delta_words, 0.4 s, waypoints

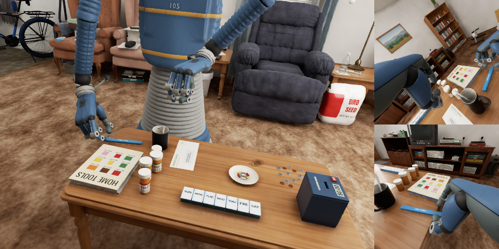R -332 645 1029, 51 86 -5, -10 0 -99, 19, tips 29 43 176, 31 107 178, 11 70 120, -18 65 107. L -5 423 985, -14 91 -38, 58 39 72, 12, tips 29 -48 176, 31 -102 179, 11 -70 119, -19 -64 106. Camera 671, 4 47 88, 100 -8 0

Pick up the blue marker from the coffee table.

R down 23 near 2 ccw 1 open 1t500500500i500500500m500500500r499500500 L right 0 tipaway 0 close 1t500500500i500500500m500500500r500500500
